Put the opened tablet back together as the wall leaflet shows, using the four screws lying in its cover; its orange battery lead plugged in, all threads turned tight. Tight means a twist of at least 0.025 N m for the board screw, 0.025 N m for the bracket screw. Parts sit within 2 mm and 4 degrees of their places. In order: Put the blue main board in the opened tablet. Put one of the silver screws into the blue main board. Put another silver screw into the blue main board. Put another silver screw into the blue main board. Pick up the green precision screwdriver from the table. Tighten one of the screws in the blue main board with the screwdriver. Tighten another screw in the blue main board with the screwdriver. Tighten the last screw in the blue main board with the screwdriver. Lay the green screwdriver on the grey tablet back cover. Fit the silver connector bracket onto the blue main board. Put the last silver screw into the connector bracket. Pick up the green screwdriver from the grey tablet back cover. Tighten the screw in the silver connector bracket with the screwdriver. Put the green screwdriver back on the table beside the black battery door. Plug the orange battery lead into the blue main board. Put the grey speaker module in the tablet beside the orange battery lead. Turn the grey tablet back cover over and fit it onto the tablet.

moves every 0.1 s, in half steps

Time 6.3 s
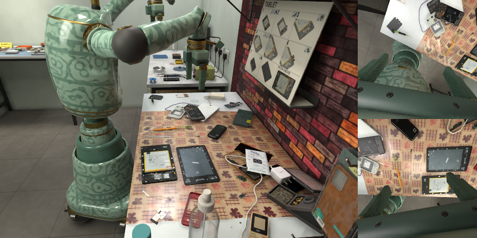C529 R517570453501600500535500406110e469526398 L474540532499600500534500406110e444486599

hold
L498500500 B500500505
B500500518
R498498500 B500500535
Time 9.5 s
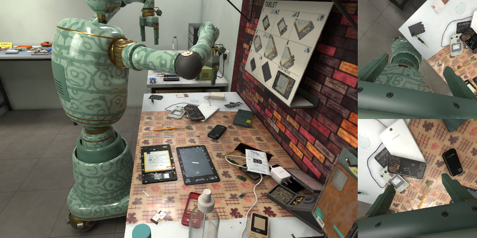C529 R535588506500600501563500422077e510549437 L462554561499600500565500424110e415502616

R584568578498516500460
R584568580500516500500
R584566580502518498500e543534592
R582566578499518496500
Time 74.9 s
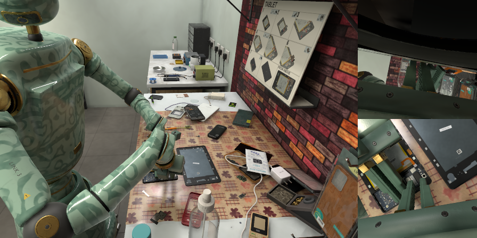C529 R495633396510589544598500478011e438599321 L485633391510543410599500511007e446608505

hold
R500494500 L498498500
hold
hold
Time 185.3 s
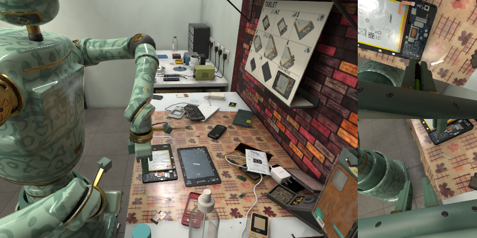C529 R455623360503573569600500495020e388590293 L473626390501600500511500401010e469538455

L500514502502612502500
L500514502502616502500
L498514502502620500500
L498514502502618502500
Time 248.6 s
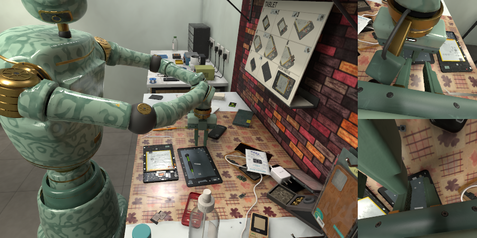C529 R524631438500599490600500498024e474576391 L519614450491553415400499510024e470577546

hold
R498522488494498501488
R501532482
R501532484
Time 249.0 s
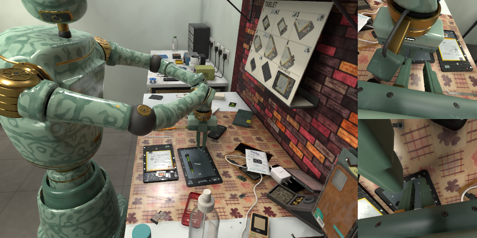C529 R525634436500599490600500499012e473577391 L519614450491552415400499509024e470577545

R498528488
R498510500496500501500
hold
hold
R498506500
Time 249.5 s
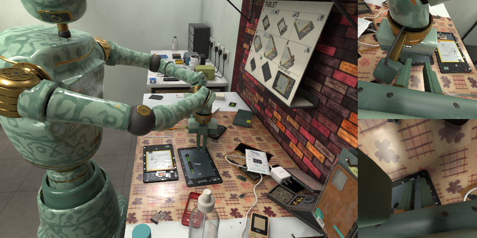C529 R525635436500599488600500499012e473578392 L519613450492552415400500510024e470577546

R498504500
R498506500
R498508500
hold
hold
R498506500
R498504500
R498506500
R498508500
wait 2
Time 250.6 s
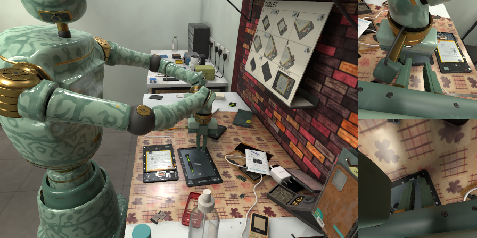C529 R525635436500599488600500498012e473578392 L519613450492552415400500510024e470577546

R498506500
R498504500
R498506500
R498508500
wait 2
R498506500
R498504500
R498506500
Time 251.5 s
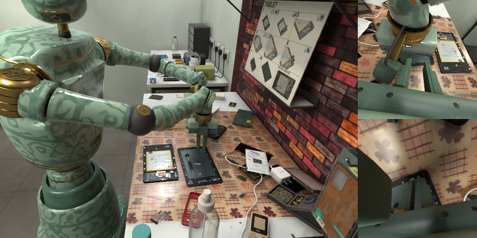C529 R525635436500599488600500498012e473578392 L519613450492552415400500510024e470577546

R498508500
hold
hold
R498506500
R498504500
R498506500
R498508500
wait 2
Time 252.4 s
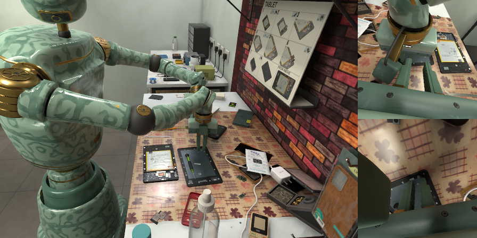C529 R525635436500599488600500498012e473578392 L519613450492552415400500510024e470577546

R498506500 L495502509
L493502521
L496502525
R498508500 L497500519
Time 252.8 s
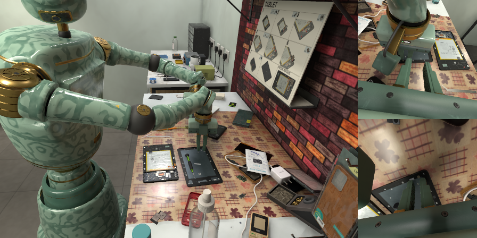C529 R525635436500599488600500498012e473577392 L518613453492552415400500510024e468577548

hold
L500500502
hold
hold
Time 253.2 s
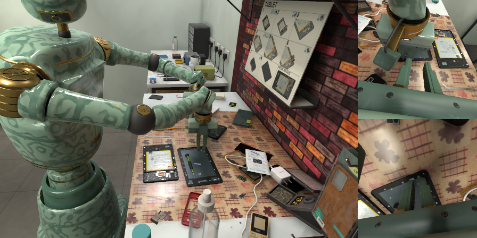C529 R525635436500599487600500498012e473577393 L518613455492552415400500510024e468576549

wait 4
L502500500
hold
hold
hold
R498506500
R498504502
hold
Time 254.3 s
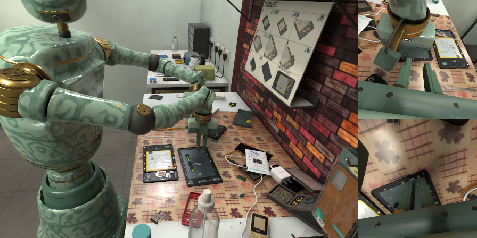C529 R525635436500599487600500498012e473577393 L518613454492552415400500510024e468577548

R498506502
R498508500
hold
R498510500
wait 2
R498502500
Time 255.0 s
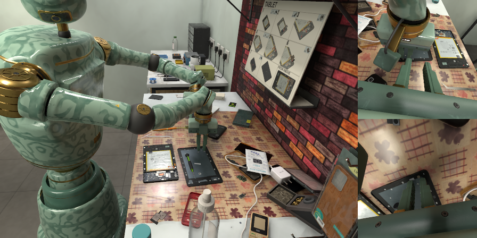C529 R525635436500599487600500498012e473577393 L518613455492552415400500510024e468576548

R498496500
R498494500
hold
hold
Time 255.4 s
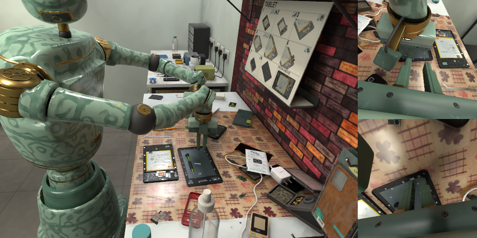C529 R525635436500599488600500499012e473577393 L518613455492552415400500510024e468577549

hold
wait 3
R498498498
hold
hold
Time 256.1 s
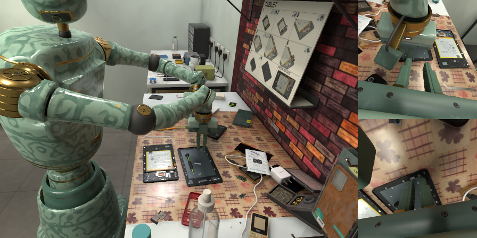C529 R525635436500599488600500499012e473577392 L518613455492552415400500510024e468576548

R498500500
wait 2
R500502502
R502504502
R500504502
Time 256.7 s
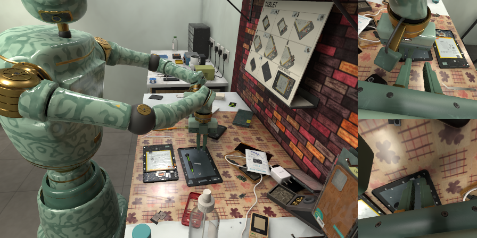C529 R525635436500599488600500499012e473577393 L518613455492552415400500510024e468576548

R498504502
hold
hold
R498502500500500500497
hold
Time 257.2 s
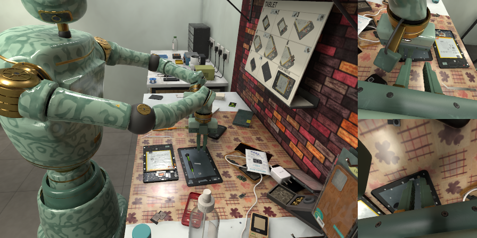C529 R525635437500599487600500499011e473577393 L518613454492552415400500510024e468577548

hold
R498502500502500500497
hold
hold
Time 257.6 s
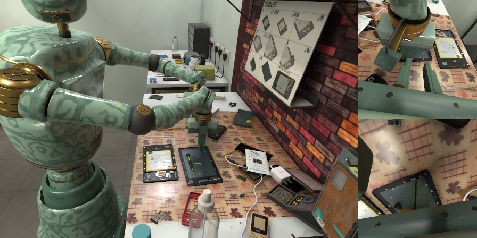C529 R525635437500599488600500499001e473578393 L518613455492552415400500510024e468577548

hold
hold
R495464495508500501500
R492428487520502501500 L499498496
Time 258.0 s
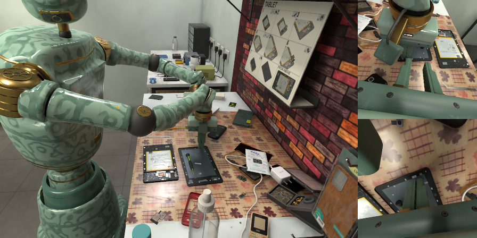C529 R525631436500600492600500499001e473577390 L518613455492551415400500510024e468577548

R488422478538504498500 L496498474
R481440471556504497500 L494500450
R478450465566504497500 L494500438
R477450461569504499500 L496498436
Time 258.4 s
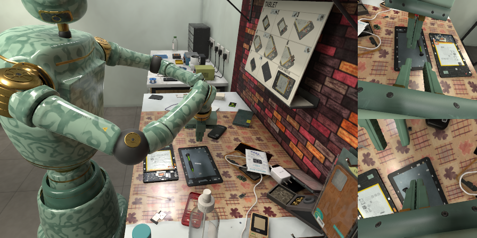C529 R521618430503595531600498495001e471582365 L517613444491552415401500510024e471578544

R476450463569504499500 L494500440
R476450463569506499500 L494500440e522498464
R478452463568506497500 L494498438e524496464
R480454465564504496500 L494496440e522498462
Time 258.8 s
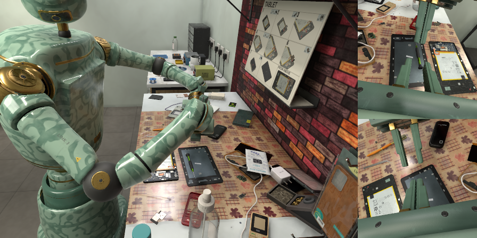C529 R517608422507569572600499491001e458594347 L516613431491552415401500510024e476578537

R486472476540502498500 L495496446e519500465
R494486491516502499500 L496490452e517496469
L496490464
L496492476
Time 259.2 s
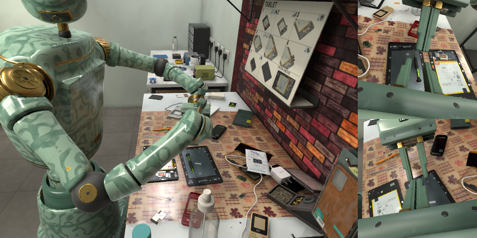C529 R516605420508560580599500490001e452598343 L516612422491552415400500510024e479577530

L498494488
L497496496
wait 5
L498498500
hold
hold
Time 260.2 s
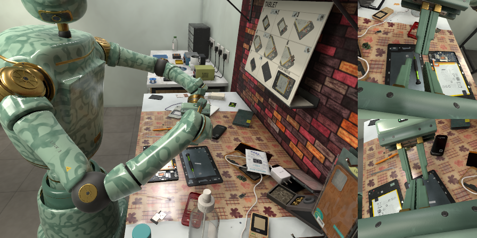C529 R516605420508560580599500490001e452598343 L515611421491552415400500510024e480577529

hold
L495494497500500500488
L495488493
L494490491
L496496490
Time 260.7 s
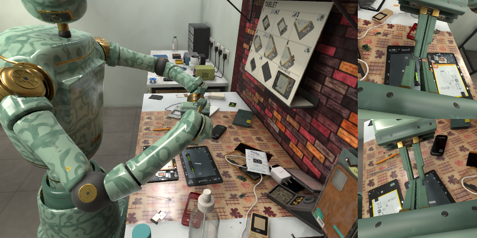C529 R516605420508560580599500490001e452598343 L515610420491552415400500510012e480576529

L499498492
L499498494
hold
hold
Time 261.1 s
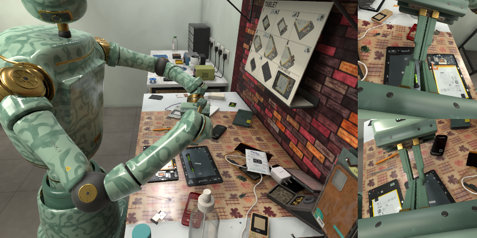C529 R516605420508560580599500490001e452598343 L515610419491552415400500510012e481576528

hold
L500500500
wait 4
L500498498500500500494
hold
hold
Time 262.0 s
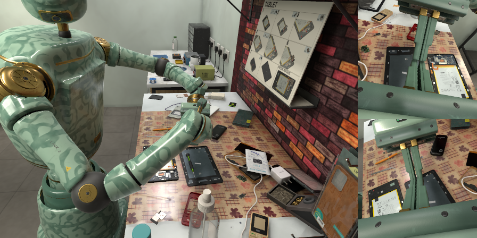C529 R516605420508560580599500490001e452598343 L515610419491552415400500510003e481576527

hold
hold
hold
L498498500500500500497
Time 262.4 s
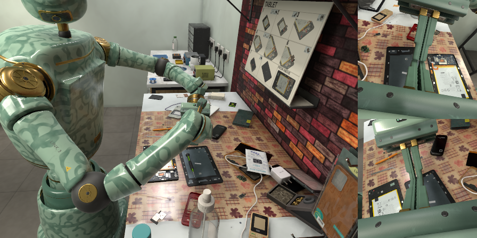C529 R516605420508560580599500490001e452598343 L515610419491552415400500510003e481576527

hold
hold
L498500500500500500506
hold
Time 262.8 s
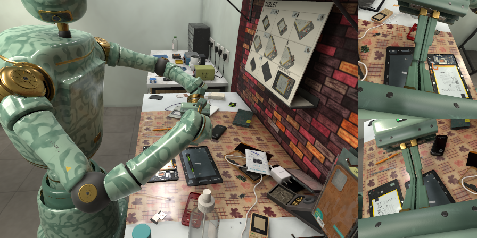C529 R516605420508560580599500490001e452598343 L515610419491552415400500510002e481576527

hold
hold
hold
R498498500500500500511 L500498498
hold
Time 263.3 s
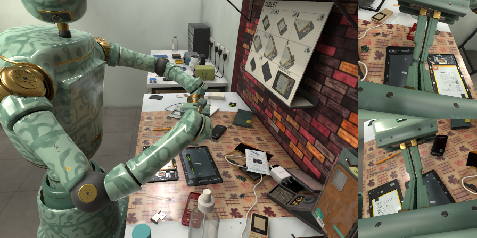C529 R516605420508560580600500490012e452598343 L515610419491552415400500510002e481576527

hold
R500500500
hold
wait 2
R481504473490510504500 L483510507507482531500
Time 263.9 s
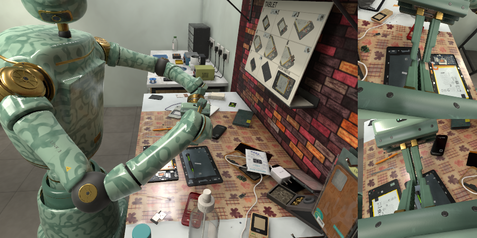C529 R516605420508560580600500490012e452598343 L515610419491552415400500510002e481576527

R465512445481522507500 L467520511517464564500
R453526435473530508500 L456518503522454584500e513452504
R447540438469534511500 L452512490525450591500
R445548438467538511500 L453510483528446597500
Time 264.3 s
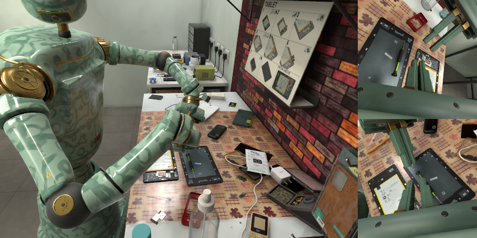C529 R507611408519574565595503470012e443596331 L507613419486558420418448477002e483568528

R445548438467538511500 L452508479526446597500
R446548440467536511500 L454506479526446597500
R451552445467534511500 L456506479526446599500
R471564472479522509500e477514498 L460508480526446599500e506508477
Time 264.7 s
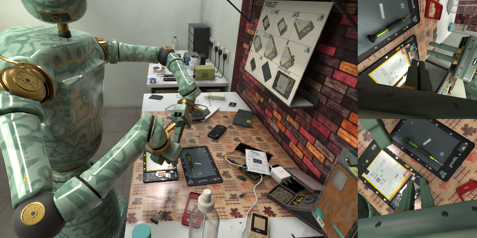C529 R496621395527588540584500445012e434593322 L497615415474560424484420442002e486561522

R494574499 L462508480526446597500e497538484
R503556508 L462510478526446597500e494550489
R501528504 L464510478526444597500e490552491
R498510500 L466510477526444597500e487556496
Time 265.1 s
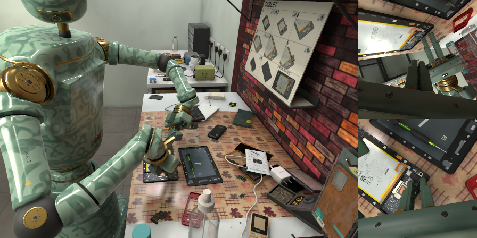C529 R496633395526590536581500442012e431598325 L489617410463553423559449437002e486570519

R498506500 L469516481525448593500e485556496
L475536482519462570500e485554492
L481552483511476543500e482556487
L488556486505488519500e481550485
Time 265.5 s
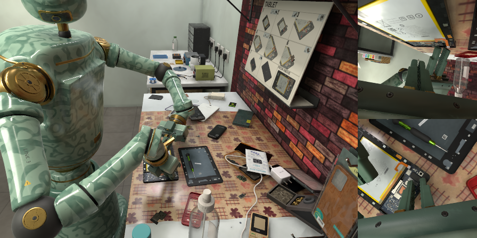C529 R496633395526589536581499442012e431598324 L484624406460544420589497455002e482582517

L492544491
L497524494
L500508498
L500500500500500500500
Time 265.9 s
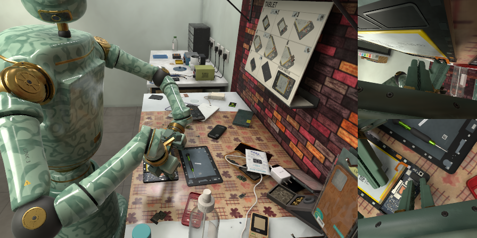C529 R496633395526589536582499442012e431598325 L483630405461544419590500456002e480586515

hold
L500500498
L498504486
L496506474
L494506475
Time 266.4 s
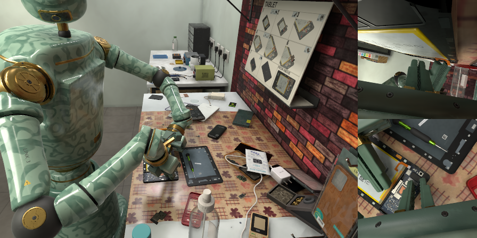C529 R496633395526589536582499442012e431598325 L483631402460543419590500456002e480587513

L493506483
L497506492
L500504498
L500502500
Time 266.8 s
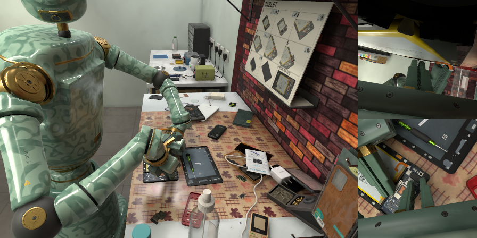C529 R496633395526589536582499442012e431598325 L482632400461544419590500456002e480588511

L500502500
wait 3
L500500500
L500502500
hold
hold
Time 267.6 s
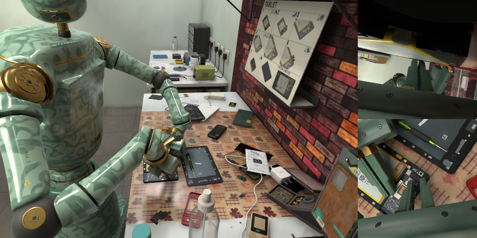C529 R496633395526589536582499442012e431598325 L482633400461543419590500456002e480588510

L501498504
L501496508
L498496502
R500504500 L495498495
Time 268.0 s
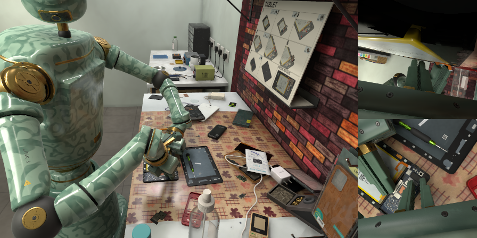C529 R496633395526589536582499442012e431598325 L482633401461544419590500456002e480588511

hold
L499500496
hold
hold
hold
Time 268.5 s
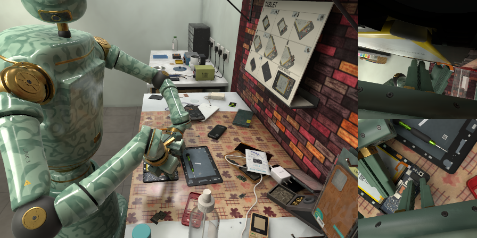C529 R496633395526589536582500442012e431598325 L482633400461544419590500456002e480588510

L499500496
L499500492
hold
hold
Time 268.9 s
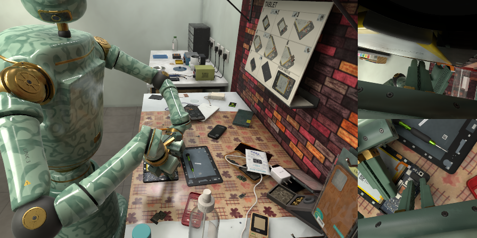C529 R496633395526589536582500442012e431598325 L481633399461544419590500456002e480588509

L500500500
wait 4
L500500500
L500502500
hold
L500502500
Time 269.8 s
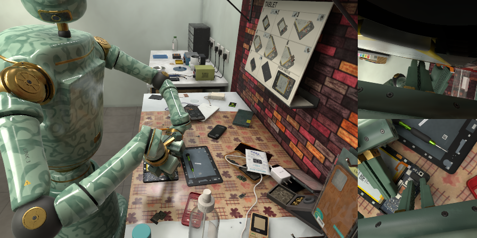C529 R496633395526589536582500442012e431598325 L481633399461544419590500456002e480589509

hold
hold
L500500500500500500510
L500500500500500500506
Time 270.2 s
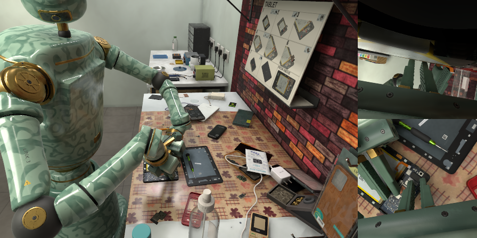C529 R496633395526589536582500442012e431598325 L481633399461543419590500456012e480589509

hold
hold
R500502500
R500496500 L500498502
R500488500 L501494504
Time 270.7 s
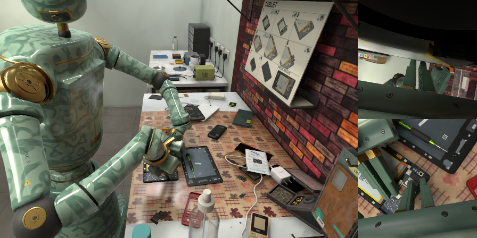C529 R496633395526590536582500442012e431598325 L482633399461543419590500456007e480589509

hold
R498494502
R498498500
hold
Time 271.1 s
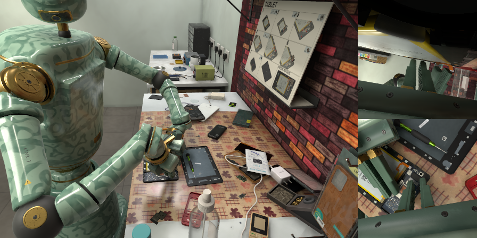C529 R496632395526590536582500442012e432598324 L482633399461544419590500456007e480588510

R502494500498498500512 L500498502
R513476504490486502500 L504486512
R527458506483470505500 L510470525499502496500
R540458508475456506500 L512446535495514481500
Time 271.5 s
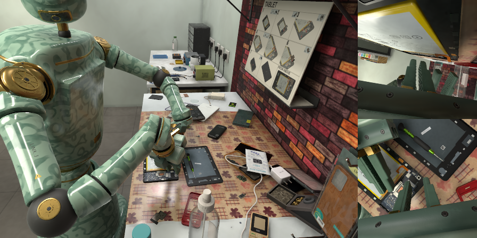C529 R500626396519593531589497455024e439594326 L483628403461544419589497455007e481586512

R546468507469448507500 L507426541490528463500
R548476506467446507500 L504430548485542446500
R548480506465444508500 L505444556483550432500
R546490507469448507500 L508454562480554426500e502466538
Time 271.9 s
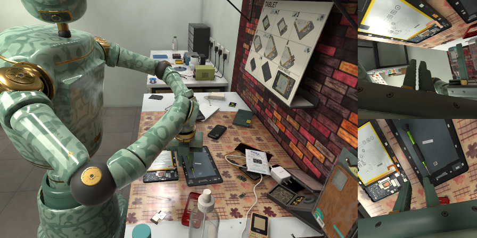C529 R510622397505599512600496495024e457585337 L485615413458553426562458434007e483578520

R541502503473456506500 L508454563480556426500
R531518501479468506500 L508454562480556428500
R520530501486478502500 L510454559480554428500
R510538500492488501500 L510456559482554426500
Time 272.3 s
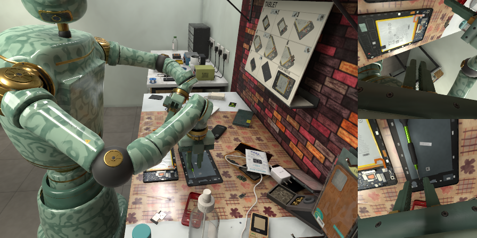C529 R516626398499600499599501517024e465583347 L487606426462564433504429430007e482572529

R502536500 L510454559482556426500
R498522500500500498500 L512452559480556426500
L514454559480556426500
L514454559482554426500
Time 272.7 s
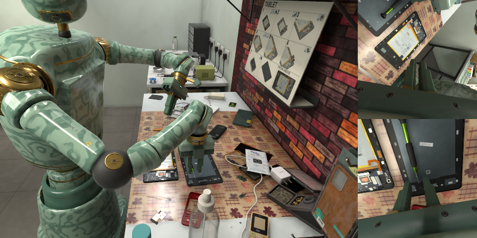C529 R516630398500600499598500518024e464585349 L490596438473572436440436452007e478569539

L512452559482554428500
L511452557482554428500
L513452557480554428500
L513452555480554428500
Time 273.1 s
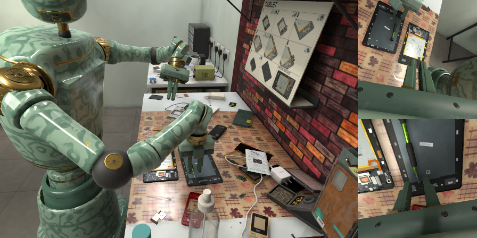C529 R516630398500600499598500517024e464585349 L493586451487573433404475490007e471567549

L510454551483550432500
L505470532489532457500
L502488512
R500500500 L500498500500502498500
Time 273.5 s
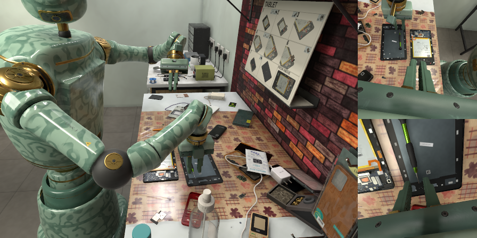C529 R516630398500600499598500517024e464585348 L495581456493571429400500510007e465568554

hold
hold
hold
R499512506500502500488e496514511
R498526512
